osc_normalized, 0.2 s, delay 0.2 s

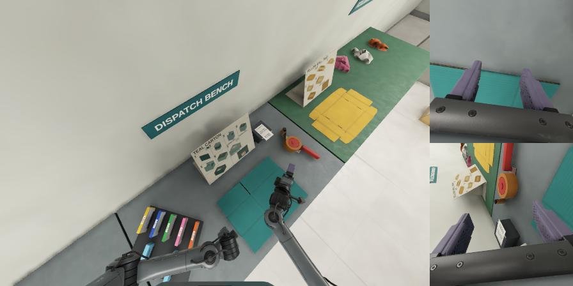R 417 -401 189, 72 -56 -41, -47 4 -88, 94. L 115 -67 85, 6 -7 -100, 77 63 0, 61. Base. Head 0 64. Camera 221 0 968, 44 0 -90, 0 -100 0

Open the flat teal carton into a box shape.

[0.022, -0.081, -0.150, 0.176, 0.245, -0.239, -1.00, -0.001, 0.005, -0.001, 0.000, 0.000, 0.000, -0.30, 0.000, 0.000, 0.000, 0.000, 0.000]
